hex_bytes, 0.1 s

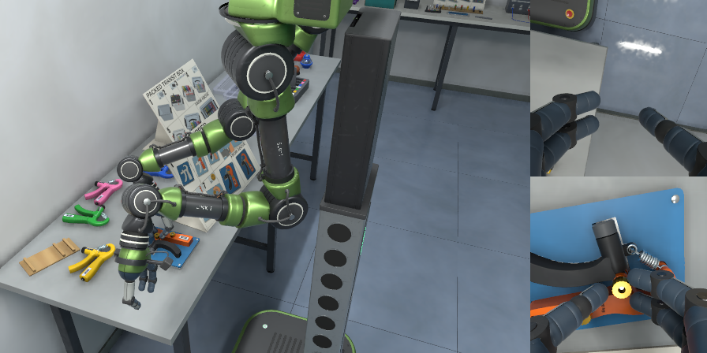R -314 982 1086, -3 100 0, -92 -2 39, 17, tips 0 -17 145, 12 16 147, -12 16 147. L -264 838 714, 1 100 2, -22 2 -98, 33, tips 0 26 146, 12 -24 146, -12 -24 146. Base. Camera 1035, 1 57 82, 100 -3 0

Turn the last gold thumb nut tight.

7F98007FF7FF81056EDDF800800800800800800800800800800800800800800800BDE800800800800800800800800800800800800
